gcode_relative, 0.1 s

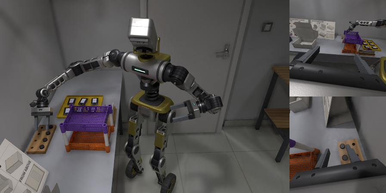R 579 -393 141, 54 39 -74, 57 -82 -1, 52. L 274 310 345, 56 -79 -27, -83 -54 -14, 110. Base. Camera 1125 687 1070, -70 -45 -56, -54 84 -1

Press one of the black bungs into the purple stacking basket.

T1 G91 G1 X2.8 Y-1.9 Z-11.6 A0.4 B-0.7 C0.3 S51.7
